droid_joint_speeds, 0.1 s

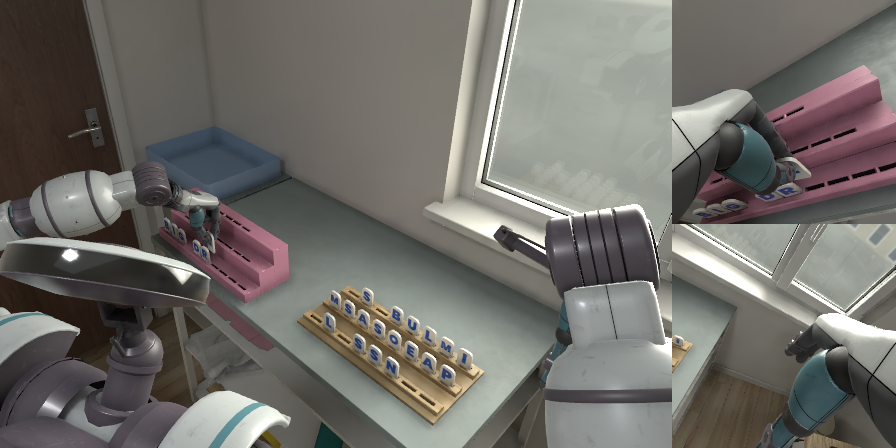R joints 111 107 -21 119 95 -108 43, 379 -579 1247, 1 0 -100, 87 -50 1, 119, tips 21 -14 152, 30 130 154, 6 130 155. L joints 126 71 -80 117 69 -66 41, 742 322 957, 8 -1 -100, -98 16 -8, 0, tips 22 -48 153, 27 -67 155, 9 -56 79. Torso joints 283. Camera -183 -473 1738, 77 34 -53, 41 -91 1

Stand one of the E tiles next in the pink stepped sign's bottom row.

[0.00, 0.00, 0.00, 0.00, 0.00, 0.00, 0.00, 0.00, 0.000, 0.000, 0.000, 0.000, 0.000, 0.000, 0.000, 0.000, 0.000, -0.04, 0.00, -0.01, 0.02, -0.09, 0.00, 0.12, 1.00, 0.000, 0.000, 0.000, 0.000, 0.000, 0.000, 0.000, 0.000, 0.000, 0.000]
